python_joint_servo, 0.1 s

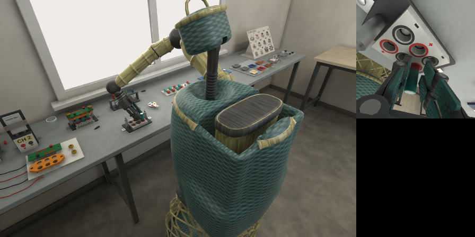R joints 118 4 52 94 140 87 28, 595 70 906, -46 -35 -82, 60 -80 0, 25. Torso joints 566. Base. Camera -427 508 1637, 66 -48 -58, -61 -79 -3
arm.servo_j([2.065, 0.072, 0.915, 1.649, 2.444, 1.527, 0.495])
arm.gripper.move(0.025)
torso.move(0.566)
base.move(0.000, 0.000, 0.000)

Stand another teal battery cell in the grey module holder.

arm.servo_j([2.072, 0.074, 0.919, 1.648, 2.448, 1.534, 0.495])
